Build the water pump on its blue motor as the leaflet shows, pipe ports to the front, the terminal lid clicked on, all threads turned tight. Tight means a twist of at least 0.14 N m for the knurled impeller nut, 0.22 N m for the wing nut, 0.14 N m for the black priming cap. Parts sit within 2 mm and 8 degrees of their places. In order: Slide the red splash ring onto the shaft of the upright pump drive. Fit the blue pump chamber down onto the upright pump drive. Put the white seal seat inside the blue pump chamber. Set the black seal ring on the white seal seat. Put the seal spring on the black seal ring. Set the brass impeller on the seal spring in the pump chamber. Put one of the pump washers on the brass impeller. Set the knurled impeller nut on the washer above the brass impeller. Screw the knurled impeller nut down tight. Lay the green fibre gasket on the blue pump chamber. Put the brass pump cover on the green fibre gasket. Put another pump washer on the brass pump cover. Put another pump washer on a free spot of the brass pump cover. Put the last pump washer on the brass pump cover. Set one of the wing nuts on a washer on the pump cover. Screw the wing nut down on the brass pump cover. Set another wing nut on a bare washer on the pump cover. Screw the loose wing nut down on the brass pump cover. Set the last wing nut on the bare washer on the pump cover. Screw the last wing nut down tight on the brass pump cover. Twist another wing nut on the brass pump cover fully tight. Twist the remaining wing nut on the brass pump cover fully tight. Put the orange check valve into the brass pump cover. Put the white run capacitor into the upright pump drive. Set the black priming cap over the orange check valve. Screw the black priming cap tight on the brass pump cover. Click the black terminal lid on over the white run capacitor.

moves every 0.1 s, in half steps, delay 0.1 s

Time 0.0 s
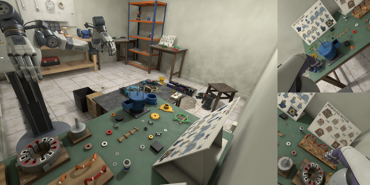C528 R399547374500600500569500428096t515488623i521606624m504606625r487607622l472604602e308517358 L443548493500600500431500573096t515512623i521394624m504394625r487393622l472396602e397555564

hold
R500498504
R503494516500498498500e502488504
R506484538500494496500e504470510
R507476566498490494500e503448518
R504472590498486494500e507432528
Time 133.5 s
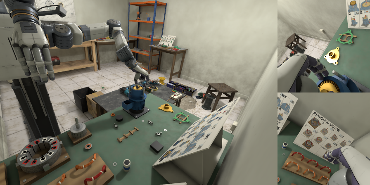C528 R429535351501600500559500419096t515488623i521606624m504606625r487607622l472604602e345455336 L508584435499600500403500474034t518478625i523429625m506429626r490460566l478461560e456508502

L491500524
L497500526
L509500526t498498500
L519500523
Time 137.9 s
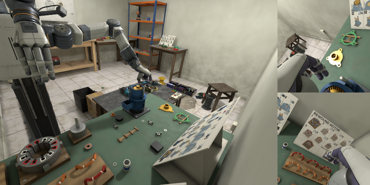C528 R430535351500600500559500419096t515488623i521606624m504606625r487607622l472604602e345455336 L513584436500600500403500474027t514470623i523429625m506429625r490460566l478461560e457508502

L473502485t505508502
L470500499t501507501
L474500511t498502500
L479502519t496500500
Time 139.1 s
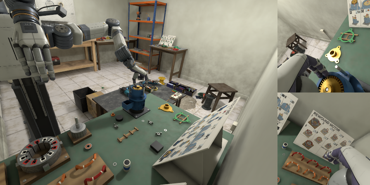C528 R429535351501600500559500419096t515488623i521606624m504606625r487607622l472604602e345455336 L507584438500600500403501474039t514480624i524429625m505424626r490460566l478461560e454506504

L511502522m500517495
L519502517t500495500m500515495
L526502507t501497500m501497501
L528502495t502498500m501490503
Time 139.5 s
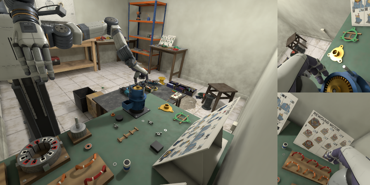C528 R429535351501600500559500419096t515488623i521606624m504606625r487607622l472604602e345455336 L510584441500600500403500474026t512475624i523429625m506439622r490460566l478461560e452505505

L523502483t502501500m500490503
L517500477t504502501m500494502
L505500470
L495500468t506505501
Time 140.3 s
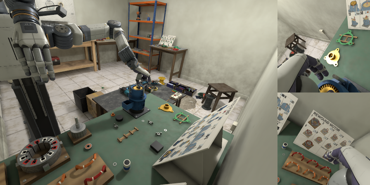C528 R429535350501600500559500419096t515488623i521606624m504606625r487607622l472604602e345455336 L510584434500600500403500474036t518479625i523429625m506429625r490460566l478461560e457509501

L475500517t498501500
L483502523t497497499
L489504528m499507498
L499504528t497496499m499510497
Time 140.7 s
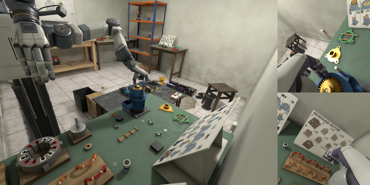C528 R429535351501600500559500419096t515488623i521606624m504606625r487607622l472604602e345455336 L507584437500600500403500474041t517481625i524429625m507423627r490460566l478461560e454506504

L511502526m499510497
L521502519t498495500m499509498
L528502509m500504500
L528502495t501496500m501498501
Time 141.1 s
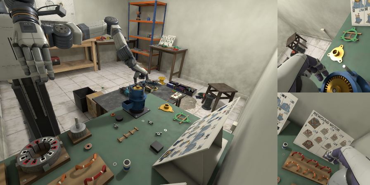C528 R429535351501600500559500419096t515488623i521606624m504606625r487607622l472604602e345455336 L510584441500600500403500474032t513478624i523429625m506433624r490460566l478461560e452505505

L525500483t502497500m501496501
L517500475
L507500470t505499500
L495500470t506502500
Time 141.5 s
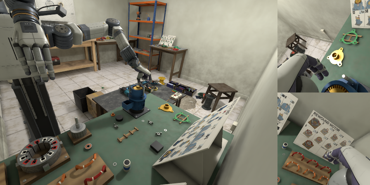C528 R429535351501600500559499419096t515488623i521606624m504606625r487607622l472604602e345455336 L514584438500600500403500474028t511472624i523429625m507429625r490460566l478461560e456507502

L483502471t506505500
L475502479t505507501
L470502491t503509501
L472500505t500507501
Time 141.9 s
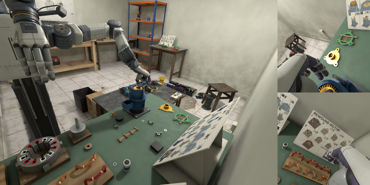C528 R429535351501600500559500419096t515488623i521606624m504606625r487607622l472604602e345455336 L510584434500600500403500474033t518476624i523429625m507429625r490460566l478461560e457509501

L475500517t498502500
L481502523t497500500
L489502528m499507499
L499502530t496498500i500502500m498510498e481492515
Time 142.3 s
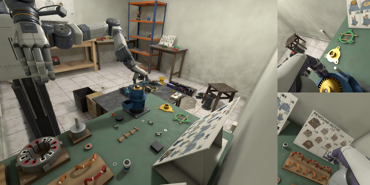C528 R430535350500600500559500419096t515488623i521606624m504606625r487607622l472604602e345455336 L507584437501600500403501474042t518481624i524426626m507422627r490460566l478461560e454506503

L509502530t496496500m499510498
L519504523t496494500i499504500m499509498
L528502509t498493500
L528502495m500498500
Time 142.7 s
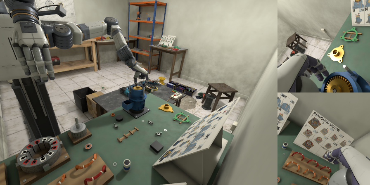C528 R429535351501600500559500419096t515488623i521606624m504606625r487607622l472604602e345455336 L510584441500600500403500474031t513477625i523429626m506433624r490460566l478461560e452505505

L523500483i500499500
L515500477t502499500m501496501
L505500470t505500500
L495500470t506503500
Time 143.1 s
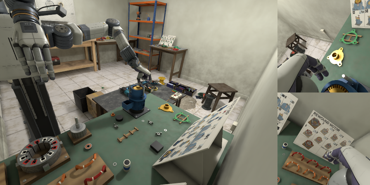C528 R429535351501600500559499419096t515488623i521606624m504606625r487607622l472604602e345455336 L513584438500600500403500474028t510472624i523429626m506429625r490460566l478461560e455508503

L485500469t506505501
L477502479t506508501
L470502491t503510502
L470502505t501509501
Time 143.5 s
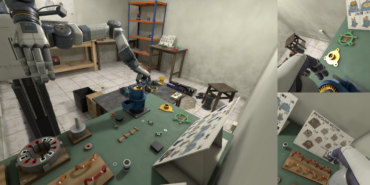C528 R429535350500600500559500419096t515488623i521606624m504606625r487607622l472604602e345455336 L510584434500600500403500474033t518476624i523429626m507429625r490460566l478461560e457509501

L475500515t499506501
L481502523t498501500m499504499
L489502530t498498500m498507499
L499504530t497496500m498509498
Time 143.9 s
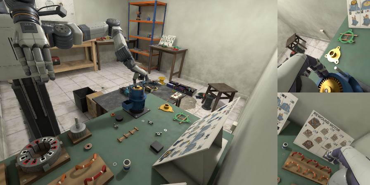C528 R430535351500600500559500419096t515488623i521606624m504606625r487607622l472604602e345455336 L507584437501600500403501474042t517482625i524426626m506423627r490460566l478461560e454506504

L509504526t497495499i500504499m499509497
L519502519t497494499m500508497
L528502507t499495499m500503499
L528500495t501496499m501498501
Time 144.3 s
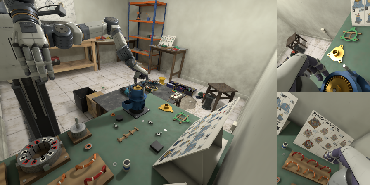C528 R429535351501600500559500419096t515488623i521606624m504606625r487607622l472604602e345455336 L510584441500600500403500474031t513477624i524430625m506433624r490460566l478461560e452505505

L525500483i500499500m501496501
L515498475m501497501
L505500470t504501501
L495500470t506503501
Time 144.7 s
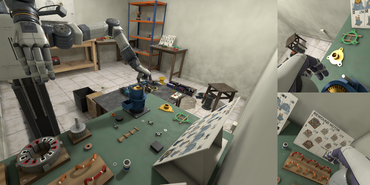C528 R429535351501600500559500419096t515488623i521606624m504606625r487607622l472604602e345455336 L513584438500600500403500474028t511472623i524429625m507429625r490460566l478461560e456507502

L485502471t506506501
L475502479t505508501
L470502491t502509501
L472500505t499505501
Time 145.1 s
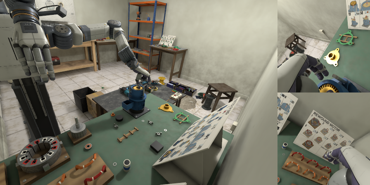C528 R429535351501600500559500419096t515488623i521606624m504606625r487607622l472604602e345455336 L510584434500600500403500474034t518477624i524429625m507428625r490460566l478461560e457509501

L477500517t498501501
L481502519t498499500m499504499
L485502513t498498500m498507499
Lt497497499m498510498
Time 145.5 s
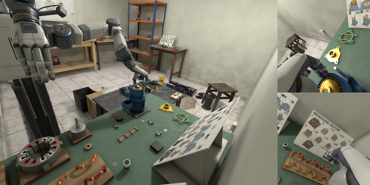C528 R429535351500600500559500419096t515488623i521606624m504606625r487607622l472604602e345455336 L507584436501600500403501474040t517480625i524429625m507421627r490460566l478461560e455506503

Lt497497500m499512498
Lm499514497
Lt498497500m499515497
Lm499516496
Lt498496499m500517495
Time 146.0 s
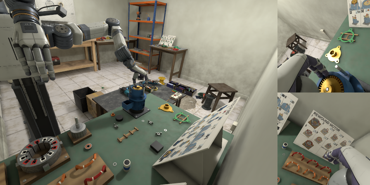C528 R430535351500600500559500419096t515488623i521606624m504606625r487607622l472604602e345455336 L507584436501600500403501474040t515480625i524429625m506422627r490460566l478461560e454506503

Lt498495499m500518495
Lm500519494
Lt498494499m500520494
Lm500521493
Lt499493499m500523493
Lm500524492
Lt499492498m500524491
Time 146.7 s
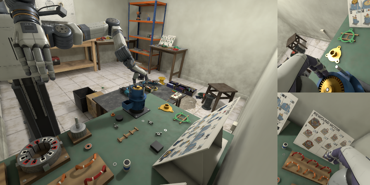C528 R430535351500600500559500419096t515488623i521606624m504606625r487607622l472604602e345455336 L507584437501600500403501474040t515480625i524429625m506422627r490460566l478461560e454506503

Lm499525490
L494504502t498491498m499526490
L496504510t498490499i500500501m498526490
L497502520t499489499m499527489
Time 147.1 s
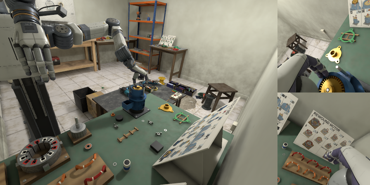C528 R430535351500600500559500419096t515488623i521606624m504606625r487607622l472604602e345455336 L507584437501600500403501474040t515481624i524429625m507424626r490460566l478461560e454506504

L505502524m498527489
L513504523t500487498m499525489
L527504513t501489498m500493504
L532504499m501481509
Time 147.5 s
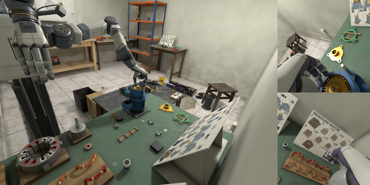C528 R429535351501600500559499419096t515488623i521606624m504606625r487607622l472604602e345455336 L508584441500600500403500474018t513473624i524429626m505450616r490460566l478461560e452504505

L527502485t501504501m501481508
L517500479t501508501m501489503
L505498474
L497500472t502508501
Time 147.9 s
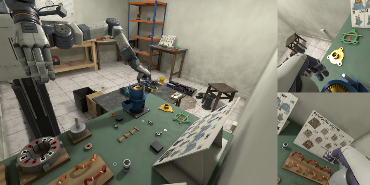C528 R429535351501600500559500419096t515488623i521606624m504606625r487607622l472604602e345455336 L513584438500600500403500474027t514472623i524429626m506430625r490460566l478461560e456507502

L487502473t502508501
L477502479t502510502
L470502489t501511502
L468500503t499511502
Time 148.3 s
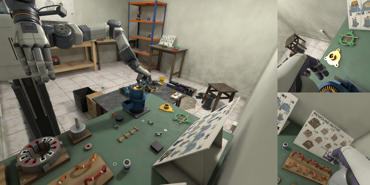C528 R430535351500600500559500419096t515488623i521606624m504606625r487607622l472604602e345455336 L511584434500600500403500474031t517474624i524429626m507429625r490460566l478461560e457508501

L473500515t498507501
L479502523t499499500m499503500e481490515
L489502528t499495499m498507499
L495502528m498509498
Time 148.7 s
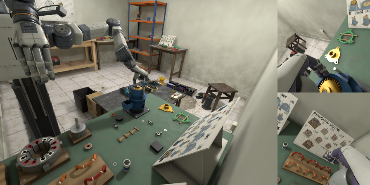C528 R430535351501600500559500419096t515488623i521606624m504606625r487607622l472604602e345455336 L507584436501600500403501474043t516483625i524427626m507422626r490460566l478461560e454506504

L507502526t499495499i499503499m499509498
L517502521t500495499m500507498
L526502509t500494500i499503499m500505499
L528502497t501495500i500501500m501499501
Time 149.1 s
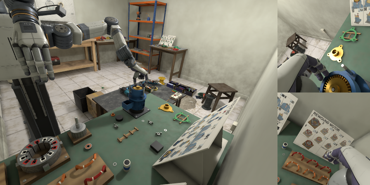C528 R429535351501600500559500419096t515488623i521606624m504606625r487607622l472604602e345455336 L509584441500600500403500474034t514479624i524429625m506432624r490460566l478461560e452505505

L525500485i500499500m501497501
L519500477
L509500470t504499500i500499500m500498500
L499500468t506501500
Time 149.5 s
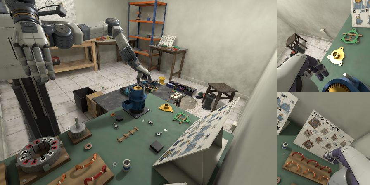C528 R429535351501600500559500419096t515488623i521606624m504606625r487607622l472604602e345455336 L513584439500600500403500474029t511473624i524429625m507430625r490460566l478461560e455507503

L487500469t507504501
L477500475t506506501
L472500491t503507501
L472500503t500505500
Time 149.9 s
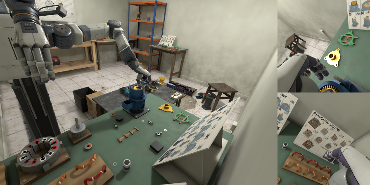C528 R429535350500600500559500419096t515488623i521606624m504606625r487607622l472604602e345455336 L511584434500600500403500474031t518475624i524429625m506429625r490460566l478461560e457509501

L475500515t497502500
L477502517
L479502513m499507499
L480504505t496499500m499510498
